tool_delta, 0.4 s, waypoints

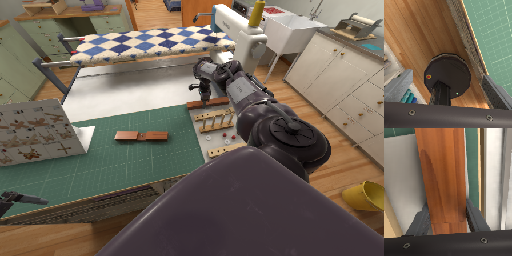R 78 634 666, 0 100 0, -20 0 98, 50. L -420 394 -18, 0 100 0, 28 0 96, 110. Base. Head -44 54. Camera 657, 0 81 58, 100 0 0

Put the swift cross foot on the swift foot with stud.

R505497486501500498490 L500500500500500500500 B500500500
